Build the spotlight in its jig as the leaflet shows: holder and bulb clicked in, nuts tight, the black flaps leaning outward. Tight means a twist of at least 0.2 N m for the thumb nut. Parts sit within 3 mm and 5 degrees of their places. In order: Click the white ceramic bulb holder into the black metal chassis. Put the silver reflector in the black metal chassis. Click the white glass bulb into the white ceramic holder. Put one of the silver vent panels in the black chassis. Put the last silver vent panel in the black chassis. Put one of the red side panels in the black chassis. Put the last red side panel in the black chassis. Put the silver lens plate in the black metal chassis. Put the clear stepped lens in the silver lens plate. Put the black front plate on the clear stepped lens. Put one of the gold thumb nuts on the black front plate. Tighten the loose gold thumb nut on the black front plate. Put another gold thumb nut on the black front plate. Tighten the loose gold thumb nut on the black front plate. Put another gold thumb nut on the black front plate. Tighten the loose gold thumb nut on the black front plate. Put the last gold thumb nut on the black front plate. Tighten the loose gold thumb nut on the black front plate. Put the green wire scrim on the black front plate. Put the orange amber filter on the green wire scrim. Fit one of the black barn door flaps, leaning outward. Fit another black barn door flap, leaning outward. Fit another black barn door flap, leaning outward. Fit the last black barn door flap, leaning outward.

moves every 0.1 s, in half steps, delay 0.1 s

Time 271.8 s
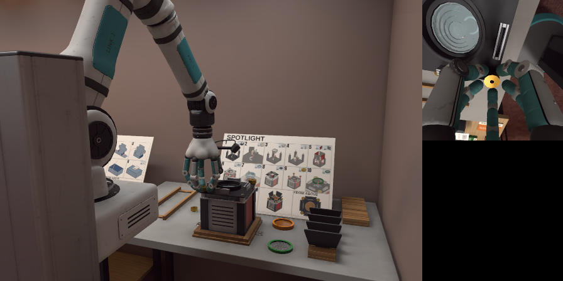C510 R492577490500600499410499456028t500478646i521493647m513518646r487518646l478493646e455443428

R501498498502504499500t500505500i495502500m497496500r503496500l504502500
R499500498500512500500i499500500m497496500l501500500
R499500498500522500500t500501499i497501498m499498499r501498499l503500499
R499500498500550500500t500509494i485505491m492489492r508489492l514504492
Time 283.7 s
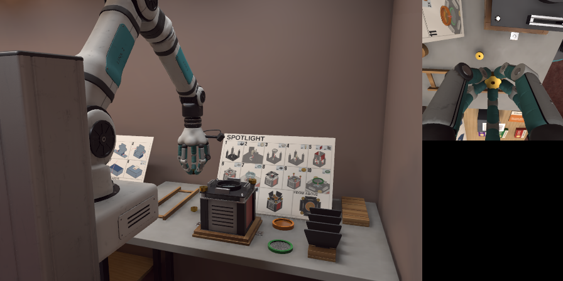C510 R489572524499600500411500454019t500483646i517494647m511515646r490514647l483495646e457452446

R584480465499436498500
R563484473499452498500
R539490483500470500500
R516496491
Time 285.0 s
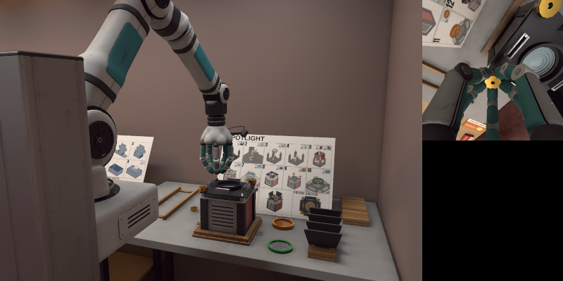C510 R503573518500600500435500424019t500482646i517494647m511515646r490514647l483494646e463453444

R501514498
R499508498
R499506498
R499506498
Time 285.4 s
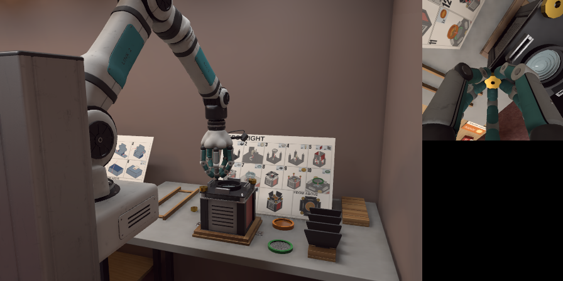C510 R504575518500600500435500424019t500482646i517494647m511515646r490514647l483494646e463454445

R501506498
hold
R501500498
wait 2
R501500498500518500500t500520488i473510482m487478484r516476482l525507484
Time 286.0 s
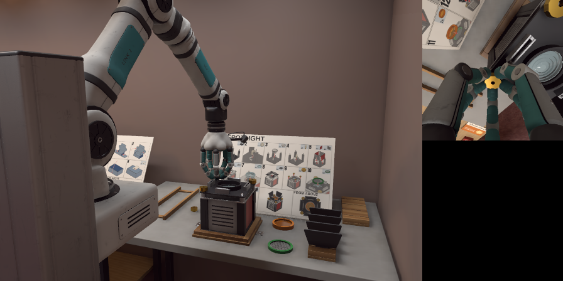C510 R503577518500600500435500424019t500482646i517494647m511515646r490514647l483494646e463454446

R501500498500538500500t500521487i472511480m486477483r517475480l526508483
R501498498500568500500m486477482r517475479l527508482
R499498498501594502500
R499498498501606502500
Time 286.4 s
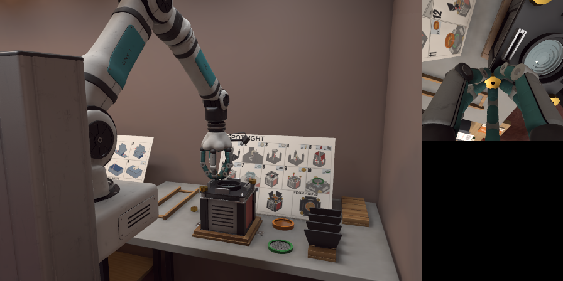C510 R504577519500600500417500445019t500483646i517494646m511515646r490514647l484494646e464454446

R501498496500610500500
R499498496500610500500
R499498498500608500500
R499498498500608500500
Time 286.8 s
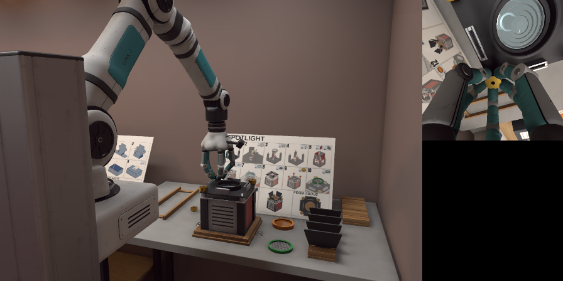C510 R504577519500600500402500521019t500483646i517494646m511514645r490514647l484494646e464454446

R499498498500606500500
R499498498500606500500
R499498498500604500500
R499498498500604500500
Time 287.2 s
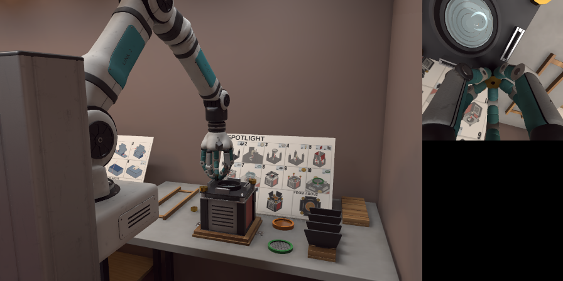C510 R504577518500600500446500584019t500483646i517494646m511514645r490514647l484494646e464454446

R499498498502604499500t500521486i472513479m485477482r515474479
R499498498502604499500
R499498498501604502500
R500498500501604502500
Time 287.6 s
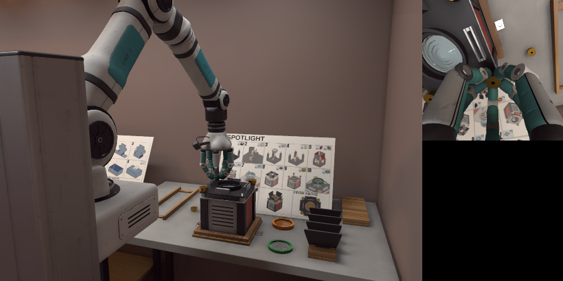C510 R504577518501600500519500598019t500483646i517494646m511515645r490514647l484494646e463454446

R500498500500604500500
R499498498502604499500
R499498498502604499500
R500496500500606500500
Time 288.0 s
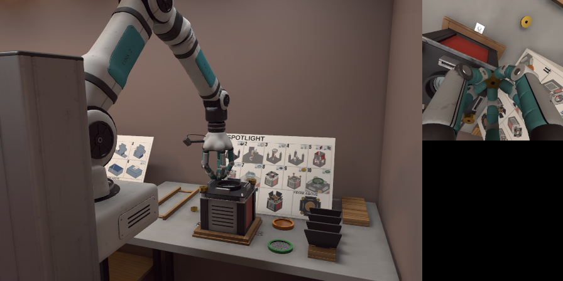C510 R503577518500600500582500557019t500483646i517494646m510515645r490514647l484494646e463454446

R500496500500606500500
R502498499502604499500
R501496498502604499500
R501496498500604500500
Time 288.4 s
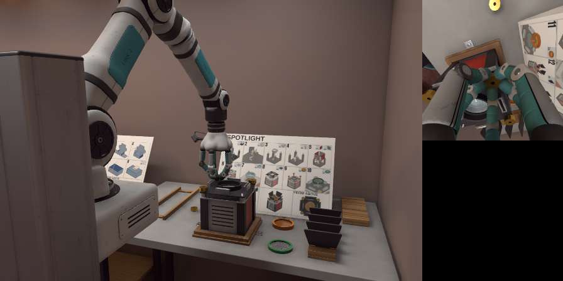C510 R503577518500600500599500484019t500483646i517495646m510515645r489514647l483494646e463454446

R501496498500604500500
R501496498502604499500
R501496498502606499500
R501496498500608500500
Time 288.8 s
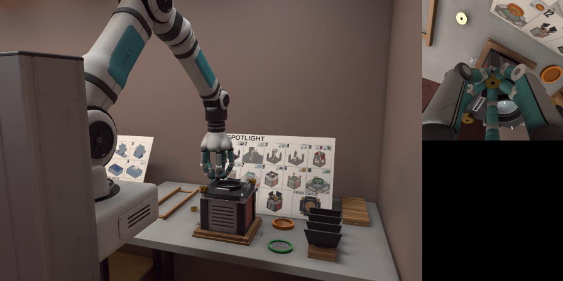C510 R503577518500600500551500414019t500483646i517495646m510515645r489514647l484494646e463454446

R501496498500610500500
R501496498500608500500
R501496498500580500500
R501496498500538500500
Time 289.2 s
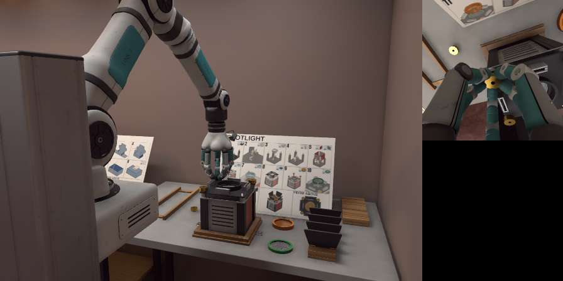C510 R503577519500600500484500401019t500483646i517495646m510515645r489514647l484494646e464454446

hold
hold
Rt500515491i480509487m490483488r512481486l519506488
Rt500504498i494503497m497495497r504494497l506502497
R499496498500498500500t500499500i501500500m501500500r500501500l499500500
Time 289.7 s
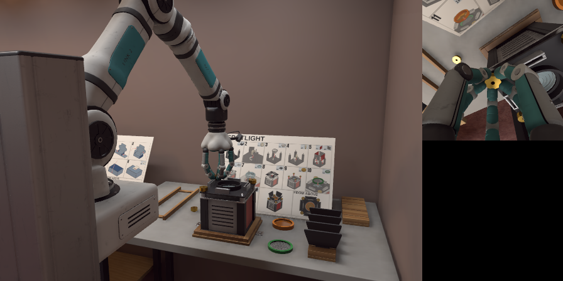C510 R504577519500600500468499405020t500482646i517494647m511515646r489514647l483494646e464455446

R499498498500494500500
R501498498500486500500m500500499r500500499
R501498498500472500500t500500499i500500499m500500499r500500499l500500499
R499498498500442500500t500497499i503499499m502502499r498502499l498499499
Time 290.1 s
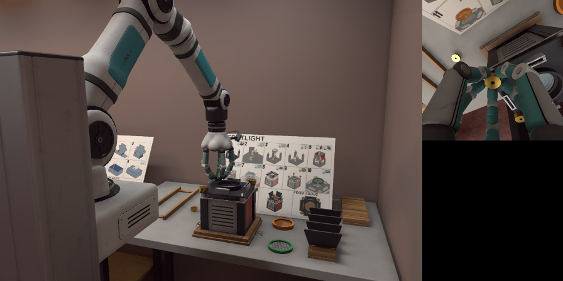C510 R504577519500600499475499403024t500481646i519494647m512517646r488516647l481494647e464455446

R499498496500412500500t500496499i504498499m502503499r498503499l497499499
R499498496502398499500t500497500i503499500m502502500l497499500
R501498498502394499500m501501501r499502500
R501498498500394500500
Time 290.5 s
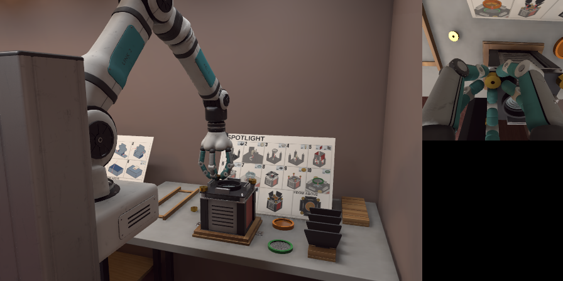C510 R503576518500600500538500407030t500477646i522493646m513519645r486518646l479493646e463454446

R501498498498394501500t500499501m500500501
R499498498500396500500l499500501
R499498498500396500500
R499498496500394500500i501500500
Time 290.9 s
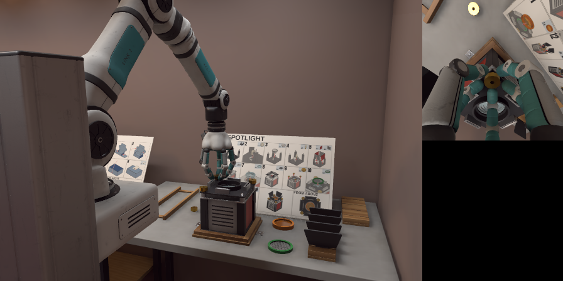C510 R504576519500600500592500461031t500476647i522493646m514519646r486519646l478493647e463454446

R499500498500394500500
R501498498500396500500
R501498498500396500500
R501498498500394500500
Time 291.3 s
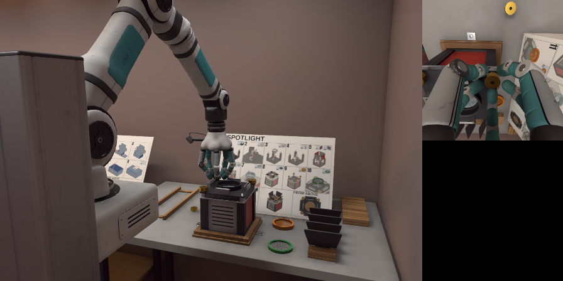C510 R504576518500600500589500545032t500476647i523493646m514519646r486519646l477493647e463454446

R499498498500394500500
R499498498500394500500
R499498498500396500500
R501498498500396500500
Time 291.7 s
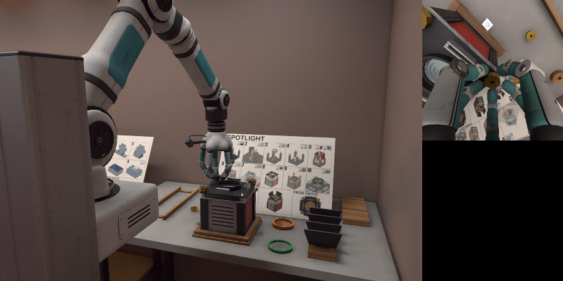C510 R503576518500600501540499592032t500476647i523493646m514519646r486519646l477493647e463454446

R501498498500394500500
R501498498500394500500
R499498498499396498500
R499498498499396498500
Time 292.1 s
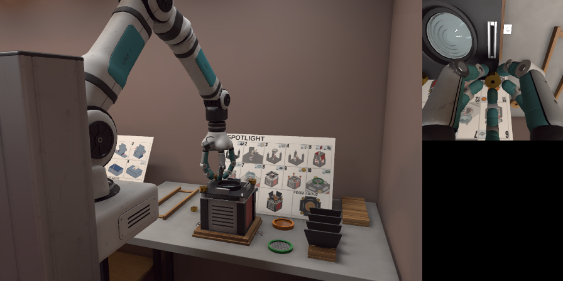C510 R504576518500600500465499594031t500476647i523493646m514519646r486519646l477493647e464454446

R499498496500394500500
R501498498500394500500
R501498498500394500500
R499498498500396500500
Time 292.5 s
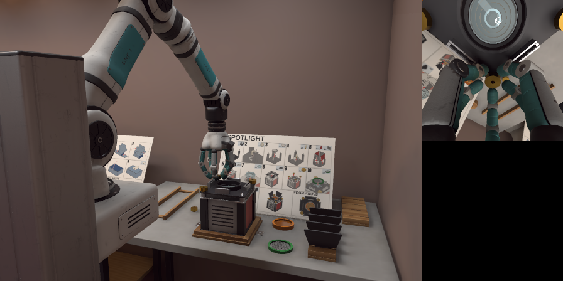C510 R504576518500600500405500533031t500476647i523493646m514519646r486519646l477493647e464454446

R499498498500396500500
R499498498500394500500
R501498498500394500500
R501498498500396500500
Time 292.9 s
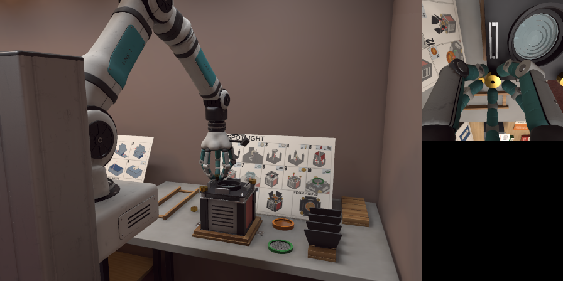C510 R503576518499600500406499466031t500476647i523493646m514519646r486519646l477493647e464454446

R499498498500406500500
R499498498500442500500
hold
hold
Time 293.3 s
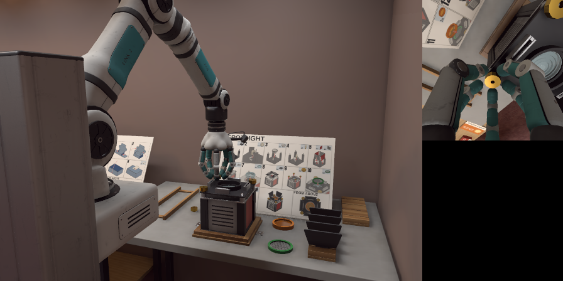C510 R504576518500600499437499422031t500476647i523493646m514519646r486519646l477493647e464454446

R501498498502500499500l501500500
Rt500504500i497501501m498497501r502498501l504501500
R499498498500502500500t500505500i496501501r503497501l505502500
Rt500505500i495501500m497496500r503496500l506502500
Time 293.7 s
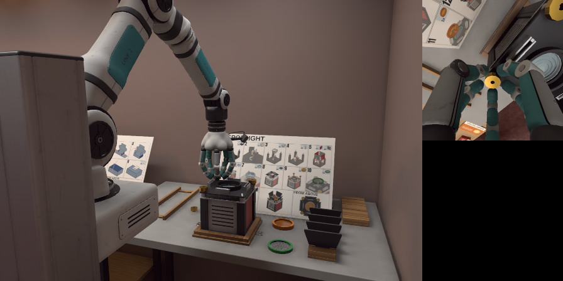C510 R504576518500600500437500422027t500479647i521493647m513518647r487518647l480493647e464454446

R499498498500506500500t500505500i494502500m496495500r504495500l506502500
R501498498500514500500t500500499i494502499m496495499r504495499l501500499
R501498496500528500500t500502499i498501499m498497498r502498499l504501498
R501500498500558500500t500510495i488504492m492489492r508489492l515504492
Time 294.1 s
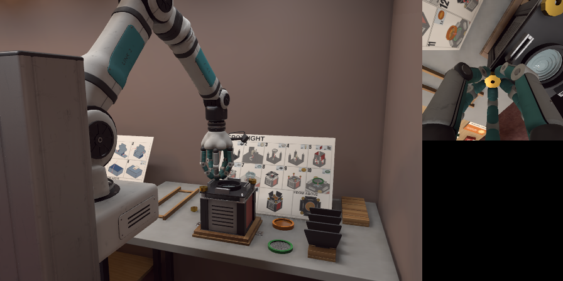C510 R504576518500600499431499427023t500480647i518494648m511516648r489516648l481494648e464454446

R499500498500588500500t500518490i478508485m486481484r514481484l525508484
R499498498500602500500t500522487i472510480m481476479r517475479l531509478
R499498498502606499500t500521487i473510481
R501496498502606499500m480478481l530507479
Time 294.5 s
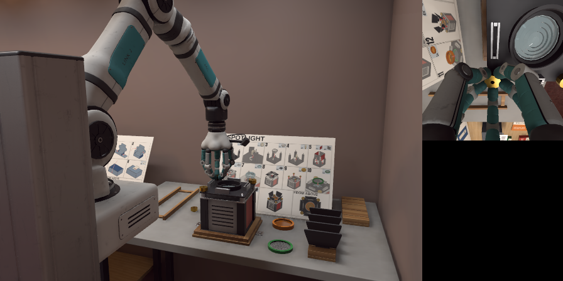C510 R504576518500600500402500482019t500483646i516494646m512513646r490515646l483496647e464454446

R499496498500606500500l530506479
R499496498500606500500m480479480
R499496498500606500500
R501496498500604500500
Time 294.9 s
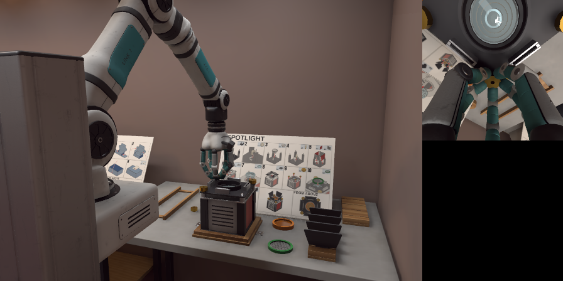C510 R504576518500600500418500557019t500483646i516494646m511513646r490514646l483495647e463454446

R501496498500604500500
R501496498502606499500
R501496498502606499500
R501496498501606502500i474511481m479479481l531505479
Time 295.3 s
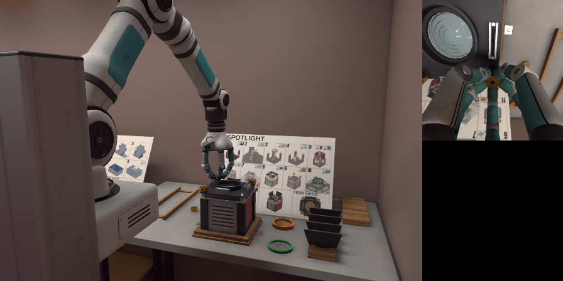C510 R503576518501600500491500600019t500483646i516494646m511513646r490514646l483495647e463454446

R501496498501606502500
R501496498500606500500
R501496498500604500500
R501498498502604499500
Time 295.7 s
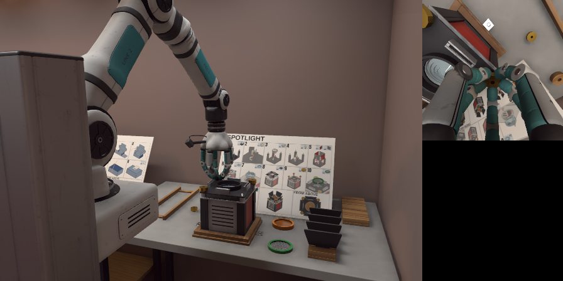C510 R503577518500600500556500583019t500483646i516495646m510514646r489514646l483494647e463454446

R501498498502606499500
R501496498500606500500i473506481m482477480r519478480l529510479
R501496498500606500500i472503482m485476481r521481481l527514480
R501496498500606500500i472501482m487475481r523482481l526516480
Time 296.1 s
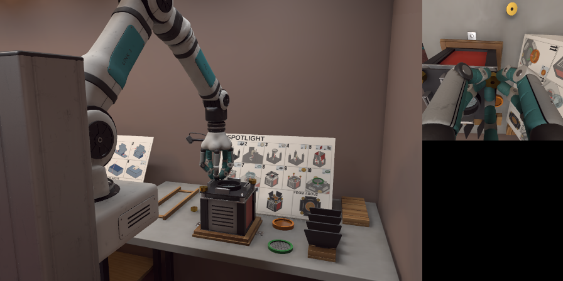C510 R503577518500600500599500510019t500483646i517499646m506516646r486511646l485490646e463454446

R501496498502604499500
R501496498502604499500
R501496498500606500500i471502481r522481481l527515479
R501496498500606500500
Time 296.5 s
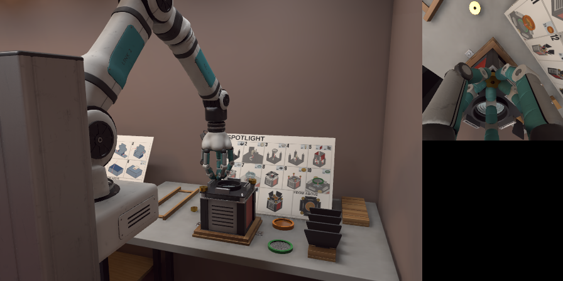C510 R503577518500600500584500446019t500483646i517497646m509515646r488512646l484493646e463454446

R501496498500606500500
R501496498502606499500
R501496498500604500500
R501496498500604500500
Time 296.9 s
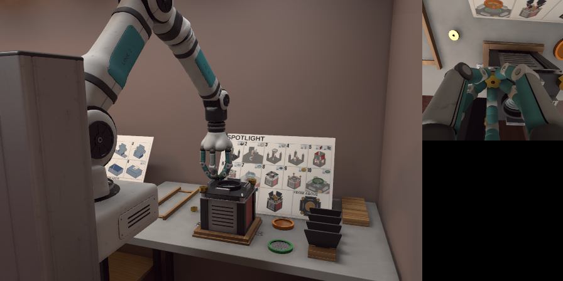C510 R503577518500600500512500401019t500483646i517495646m511514646r489513646l484494646e464454446

R501496498500596500500
R501496498500558500500
R501496498500520500500i471503480r520480481l527512480
hold
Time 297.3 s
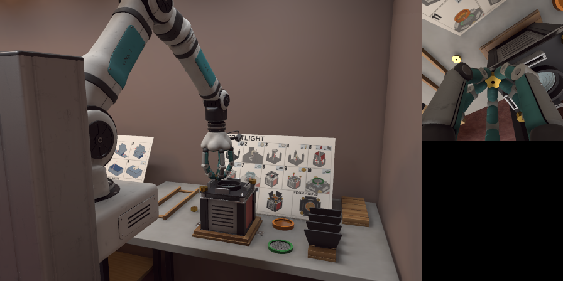C510 R503577519500600499467499405019t500483646i517494646m511514646r490514646l484495646e464454446

hold
Rt500515492i479504487m486483487r514485488l520508487
Rt500504498i494502497m495495497r504495497l507502497
R501496498500496500500t500499500i501502500m499501500r498499500l501498500
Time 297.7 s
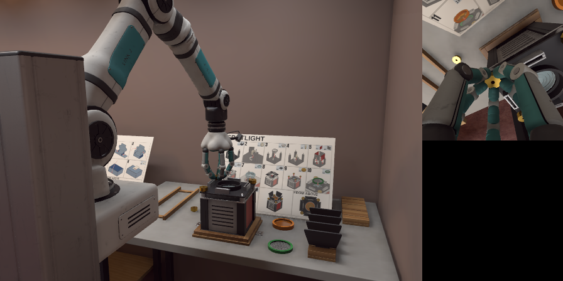C510 R503577518500600500467499405020t500482646i516492646m513513647r491516646l483497647e464454446

R501498498500494500500i501501500m499502500r498499500l500498500
R501498498500486500500t500499499i501501499r499499499
R501498498500472500500i501501499m499501499r499500499l500499499
R499498498500442500500t500497500i503500500m501503499r498502499l498499499
